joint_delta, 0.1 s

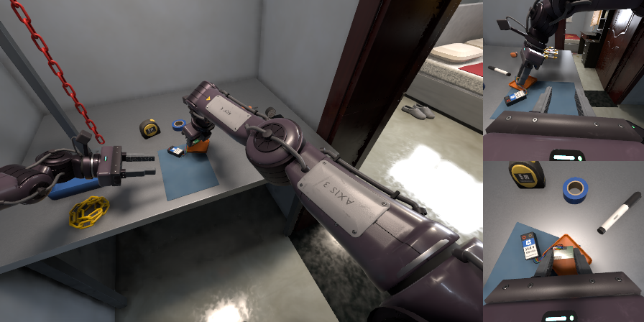R joints 88 -12 -120 13 -47 27 99, 770 2 36, 42 27 -87, 56 -83 1, 39. L joints 97 50 -127 79 15 55 -98, 597 132 112, 9 -95 -30, -100 -9 -1, 45. Torso joints 625. Camera 136 -18 539, 68 -18 -71, -25 -97 0

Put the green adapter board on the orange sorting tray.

R494494432490544564523489
